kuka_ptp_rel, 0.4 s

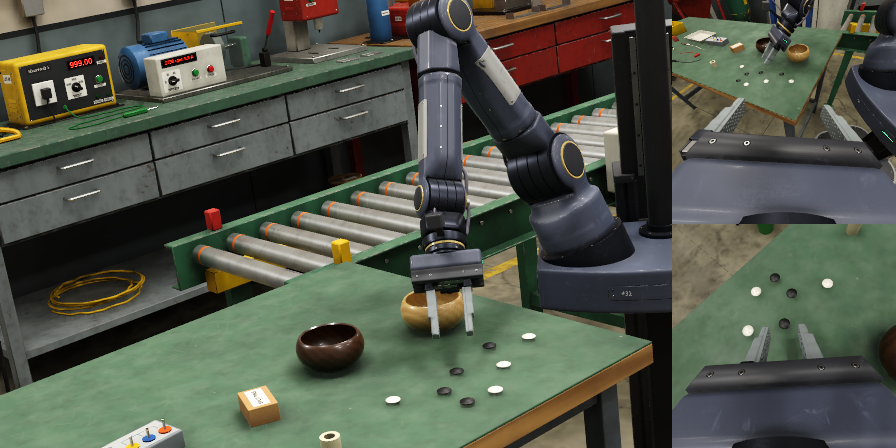R joints 26 16 -4 125 116 13 24, 465 -346 59, 69 8 -72, 11 -99 0, 40. L joints 1 34 -1 94 48 74 47, 461 39 185, -17 -90 -40, -96 25 -16, 110. Torso joints 492. Camera 2051 -112 714, -93 -23 -28, -20 97 -14

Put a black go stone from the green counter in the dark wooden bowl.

R: PTP_REL {A1 -5.21, A2 6.95, A3 -4.75, A4 -3.67, A5 9.70, A6 2.65, A7 -7.76}
